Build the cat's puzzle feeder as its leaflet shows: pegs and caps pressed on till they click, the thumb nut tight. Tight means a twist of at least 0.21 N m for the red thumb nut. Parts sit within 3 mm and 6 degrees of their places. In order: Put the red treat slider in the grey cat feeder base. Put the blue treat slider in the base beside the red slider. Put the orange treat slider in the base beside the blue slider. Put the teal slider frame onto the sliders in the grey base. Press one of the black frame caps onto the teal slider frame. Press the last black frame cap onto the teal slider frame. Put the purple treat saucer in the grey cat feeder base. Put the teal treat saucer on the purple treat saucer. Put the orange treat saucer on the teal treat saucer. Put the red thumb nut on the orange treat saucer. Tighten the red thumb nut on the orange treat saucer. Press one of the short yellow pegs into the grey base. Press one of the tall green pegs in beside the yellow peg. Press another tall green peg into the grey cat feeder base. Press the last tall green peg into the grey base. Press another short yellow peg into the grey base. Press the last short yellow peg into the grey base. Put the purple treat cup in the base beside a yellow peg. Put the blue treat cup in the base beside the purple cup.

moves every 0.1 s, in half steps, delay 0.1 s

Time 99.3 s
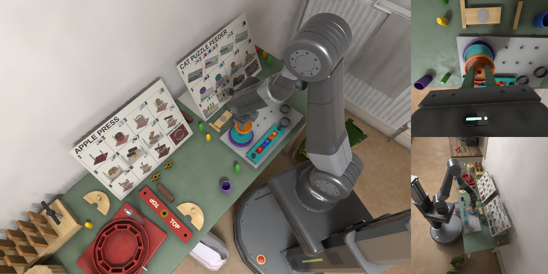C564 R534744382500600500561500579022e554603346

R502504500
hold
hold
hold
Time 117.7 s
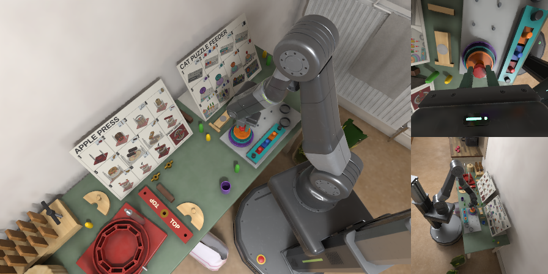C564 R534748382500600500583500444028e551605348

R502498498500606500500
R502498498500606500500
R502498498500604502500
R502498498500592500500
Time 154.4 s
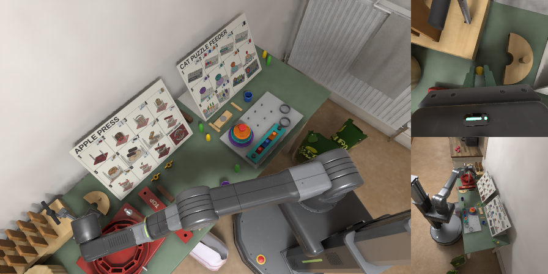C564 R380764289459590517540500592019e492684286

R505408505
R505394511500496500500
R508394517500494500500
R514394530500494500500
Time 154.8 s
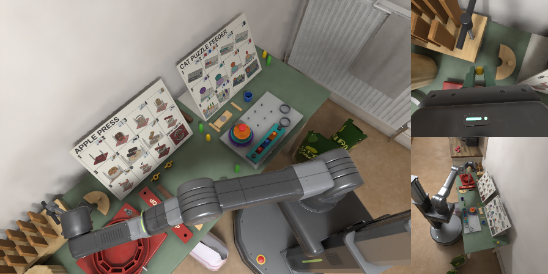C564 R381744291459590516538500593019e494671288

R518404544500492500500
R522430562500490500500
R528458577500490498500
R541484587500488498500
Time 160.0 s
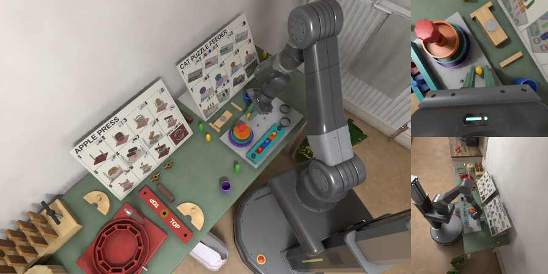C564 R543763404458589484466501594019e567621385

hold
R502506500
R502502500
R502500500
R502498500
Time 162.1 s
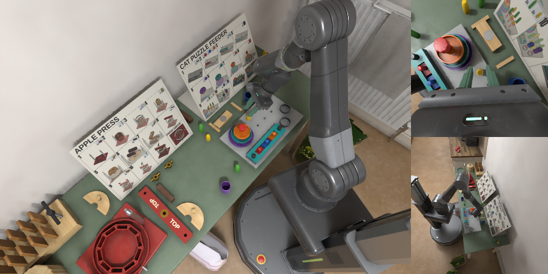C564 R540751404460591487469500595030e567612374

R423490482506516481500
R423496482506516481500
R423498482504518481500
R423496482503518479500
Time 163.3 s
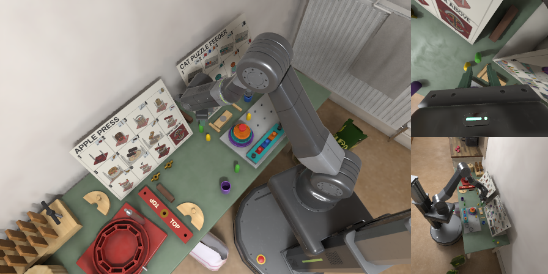C564 R491750392499600500503500600033e531618351

R500508498500500500500
hold
hold
hold
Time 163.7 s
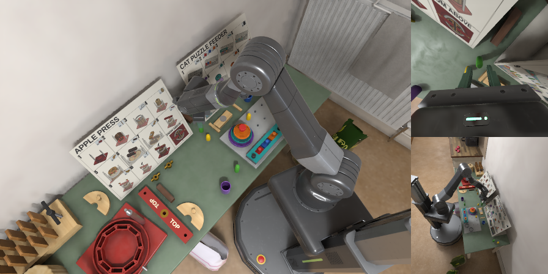C564 R490752392500600500503500600033e529620351

hold
hold
R502498498
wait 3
R502506498
R502516500
R504526499
R504532499
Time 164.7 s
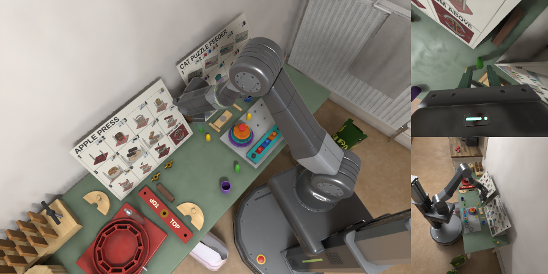C564 R490754392500600500503500600033e528621352

R504534499
R502532500
R502526500
R502520498500502502467
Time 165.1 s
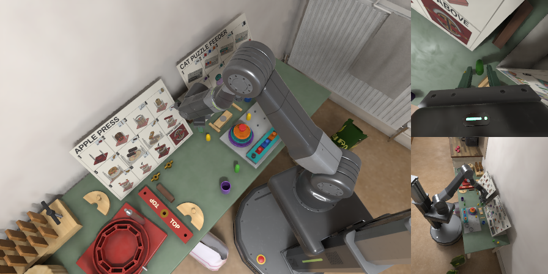C564 R490762392500600500503500600033e524626354

R502510498
R502504500500500500500
hold
R502500500
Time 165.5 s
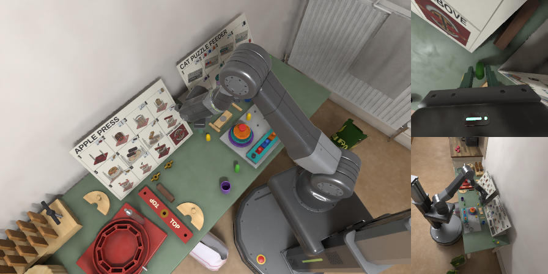C564 R490765392500600500504500600019e523628355

hold
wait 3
R502484500
R506464499
R521446503500502500500
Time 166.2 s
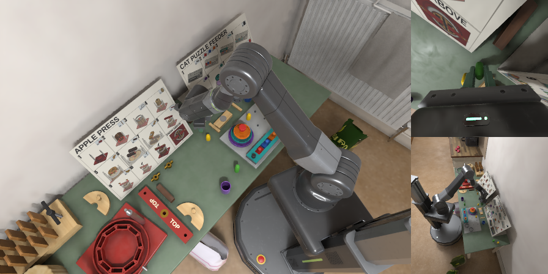C564 R490763392500600500504500600019e523627354

R538436511500504500500
R563444520500506500500
R586458527500510500500
R595474532500512500500
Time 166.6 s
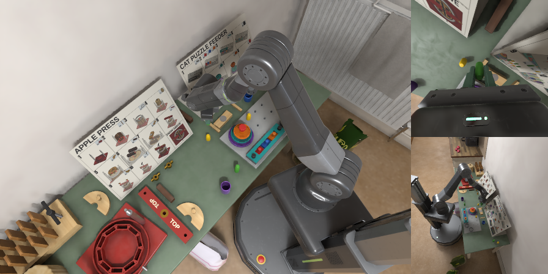C564 R500751395500600500508500600019e533618353

R599484534500512500500
R601490532500510500500
R601490532500510500500
R599492532500512498500
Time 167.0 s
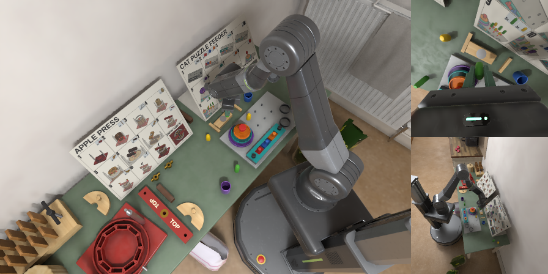C564 R522748403499600499516501599019e545612358

R599496532502512498500
R599504532502510500500
R593514531500510500500
R573530523500508498500
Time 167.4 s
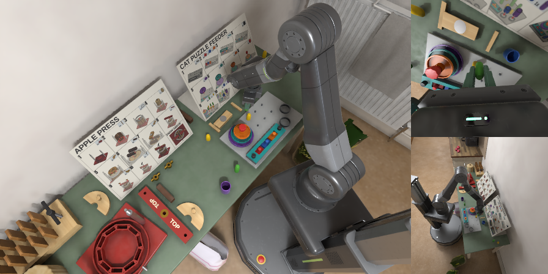C564 R544748410499600500525501597019e556610364

R550542516502506498500
R527540507
R510530501
R502514498500500500500
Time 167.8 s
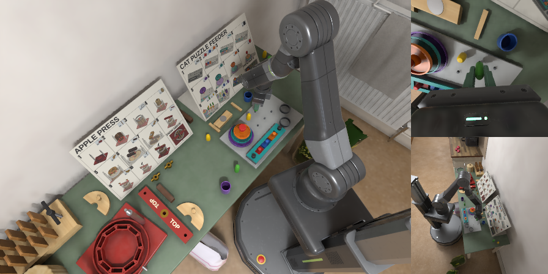C564 R553756413500600500528500596019e559614373

hold
R500500498
hold
hold
hold
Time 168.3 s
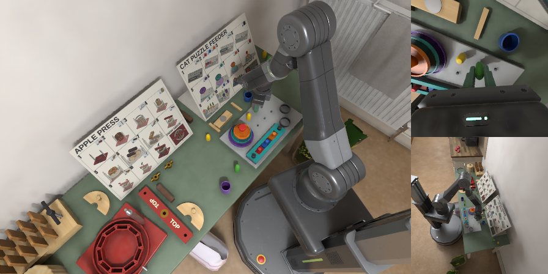C564 R553758413500600500528500596019e558615374

hold
R500498498
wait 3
R500502500
R500504500
R500506500
R500508500
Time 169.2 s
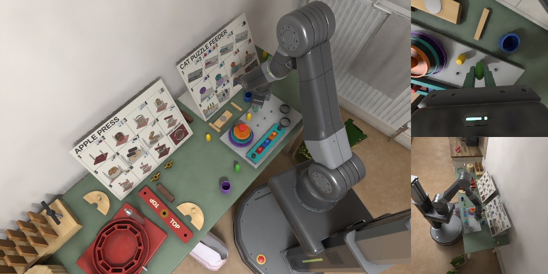C564 R553758413500600500528500596019e558616374

R500510500
R500514498
R500514498
R500516498
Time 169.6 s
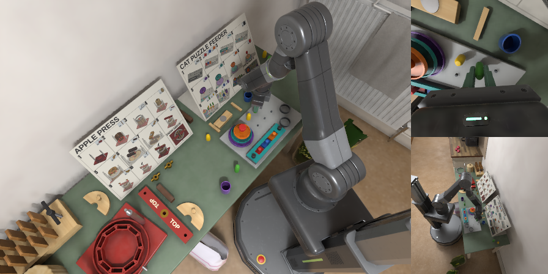C564 R553760413500600500528500596019e557617376

hold
R500510498
R500506498
R500502498
R500500498
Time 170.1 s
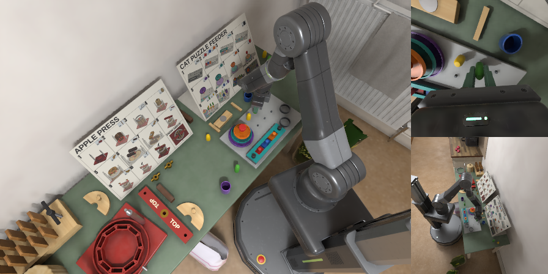C564 R553761413500600500528500596019e557618376

R500498498
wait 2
R500498498500500500515
R500498498500500500511
hold
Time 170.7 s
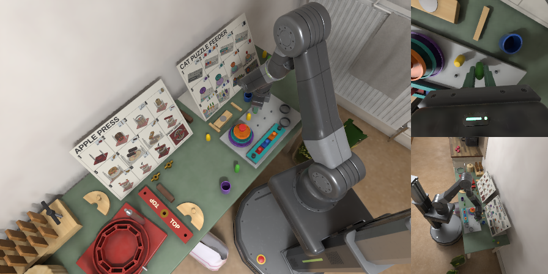C564 R553761413500600500528500596019e557618376

hold
hold
hold
R502490500
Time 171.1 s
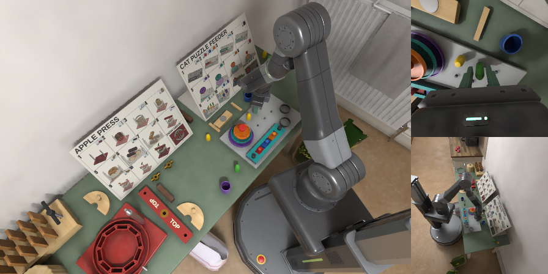C564 R553761413500600500528500596030e557618376

R502472500
R502452500
R502436502
R509438521500500500503
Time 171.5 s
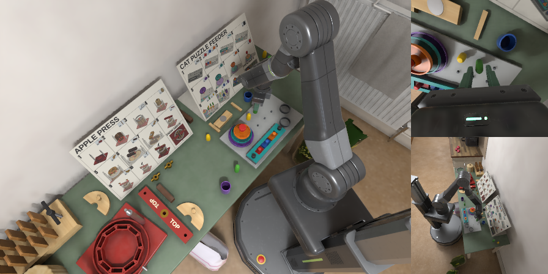C564 R553753414500600500528500596030e559614372

R516454548
R524474576
R532490593
R535500600
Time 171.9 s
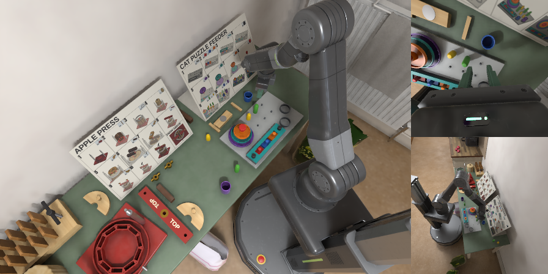C564 R557745426500600500528500596033e565611371

R535504600
R533504601
R533502601
R535502600
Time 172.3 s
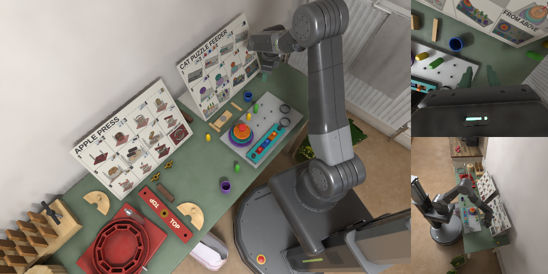C564 R564746449500600499528501596033e569619384

R535504600
R533504601
R533504601
R530508593
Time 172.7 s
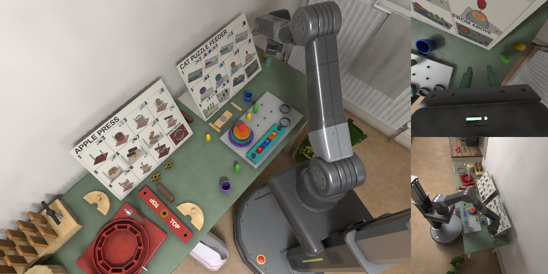C564 R572747472500600499528501596033e573631396

R526516579
R519522556
R510524529
R503518510
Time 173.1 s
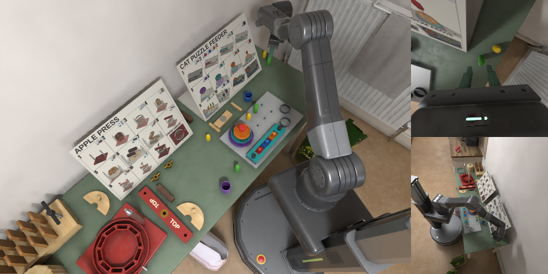C564 R577751488500600499528501596033e576645407

R500508500
hold
hold
hold
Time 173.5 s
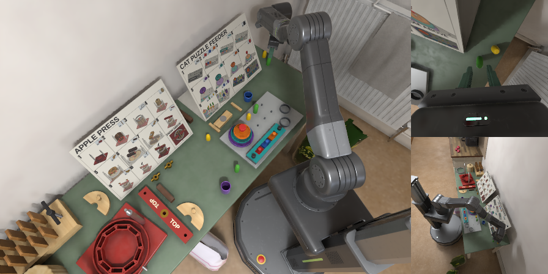C564 R577753488500600500528500596033e577648408

hold
R500506498
R500516498
R500526498
R500532500
R500534498
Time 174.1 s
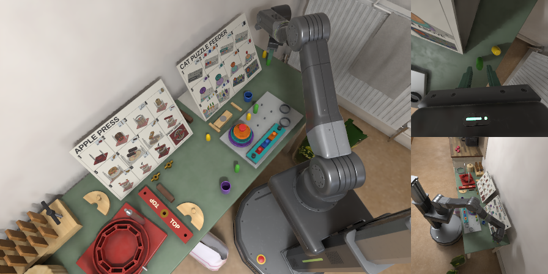C564 R577757488500600500528500596033e576650409

R500532498
R500524498
R500518498502500500467
R500512498
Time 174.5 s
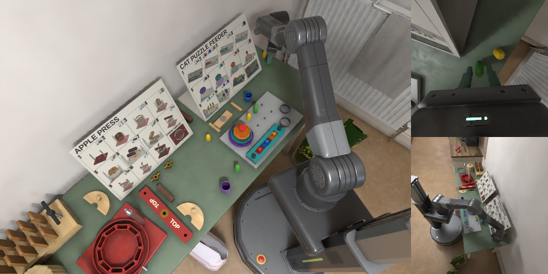C564 R577764489500600500528500596033e576654411

R500504498500500500500
R500500498
hold
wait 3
R500484498
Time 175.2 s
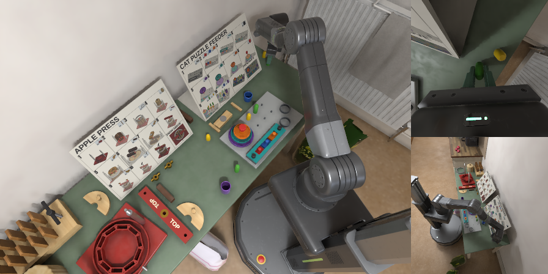C564 R577765488500600500528500596019e576655411

R499464496
R496446482
R491442461
R484450436
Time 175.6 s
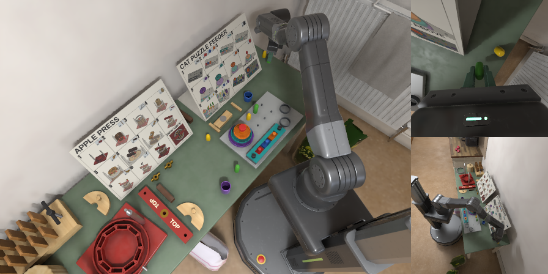C564 R576757486500600500528500596019e576649409

R479466414
R477482402
R477492398
R475496398
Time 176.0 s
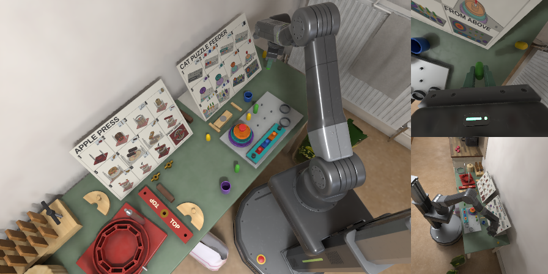C564 R572751467500600501528499596019e574633398

R477498398
R477498398
R477498398
R477500398
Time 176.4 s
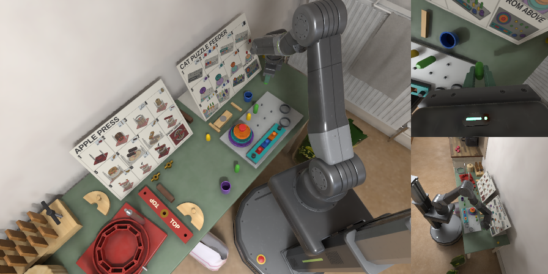C564 R567751445500600500528500596019e571622387

R477502402
R481514418
R486526437
R491530465
